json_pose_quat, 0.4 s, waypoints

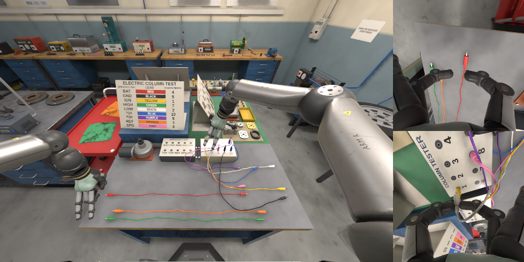R 667 -85 145, 3 28 -96, -97 26 5, 6, tips 0 -15 129, 23 104 128, 0 8 131, -23 101 130. L 369 438 71, -11 -3 -99, 99 1 -11, 18, tips 0 19 128, 23 -103 129, 0 -17 130, -23 -100 131. Base. Head 0 44. Camera 136 4 689, 72 0 -70, 0 -100 0
{"right": {"position": [0.667, -0.085, 0.145], "rotation": [0.099, -0.601, 0.786, 0.106], "gripper": 0.006, "thumb": [0.000, -0.015, 0.129], "index": [0.023, 0.104, 0.128], "middle": [0.000, 0.008, 0.131], "ring": [-0.023, 0.101, 0.130]}, "left": {"position": [0.369, 0.438, 0.071], "rotation": [0.028, -0.702, -0.710, 0.049], "gripper": 0.018, "thumb": [0.000, 0.019, 0.128], "index": [0.023, -0.103, 0.129], "middle": [0.000, -0.017, 0.130], "ring": [-0.023, -0.100, 0.131]}, "base": [0.000, 0.000, 0.000], "head": [-0.001, 0.768]}

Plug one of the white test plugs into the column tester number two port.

{"right": {"position": [0.670, -0.087, 0.104], "rotation": [0.093, -0.599, 0.789, 0.103], "gripper": 0.000, "thumb": [0.000, -0.006, 0.124], "index": [0.023, 0.103, 0.128], "middle": [0.000, -0.006, 0.121], "ring": [-0.023, 0.101, 0.131]}, "left": {"position": [0.382, 0.440, 0.027], "rotation": [0.030, -0.701, -0.711, 0.040], "index": [0.023, -0.102, 0.130], "middle": [0.000, -0.017, 0.131], "ring": [-0.023, -0.103, 0.128]}, "head": [-0.003, 0.769]}
